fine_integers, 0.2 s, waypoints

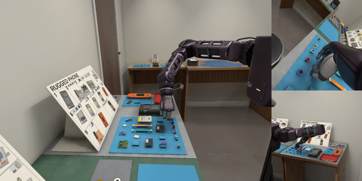R 410 -58 37, -1 0 -100, -10 99 0, 8, tips 14 25 91, 15 54 92, 5 36 62, -8 34 55, -18 33 50. Base. Camera 432 606 411, 18 -93 -32, -98 -18 -4
41008,-5826,3656,1585,-31265,59,796,1438,2476,9068,1479,5432,9188,521,3632,6233,-800,3398,5518,-1798,3281,4972,0,0,0

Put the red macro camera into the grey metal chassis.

39638,-4646,2127,1624,-31326,72,815,1445,2484,9069,1477,5462,9164,518,3649,6204,-800,3398,5523,-1784,3282,4983,-16,-10,0
